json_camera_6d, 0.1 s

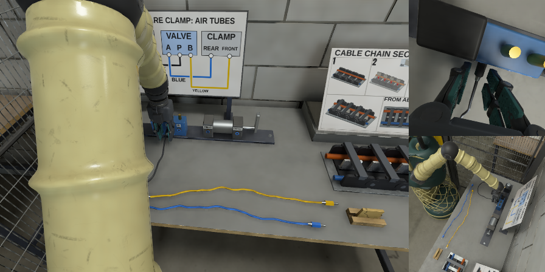R -152 -11 857, 2 70 71, 99 7 -10, 32. Camera 651, -3 -71 -70
{"arm": {"position": [-0.152, -0.011, 0.857], "rotation": [0.114, -0.707, 0.698, 0.993, 0.066, -0.096], "gripper": 0.032}}

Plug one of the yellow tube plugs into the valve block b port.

{"arm": {"position": [-0.152, -0.017, 0.839], "rotation": [0.116, -0.706, 0.699, 0.993, 0.067, -0.097], "gripper": 0.032}}
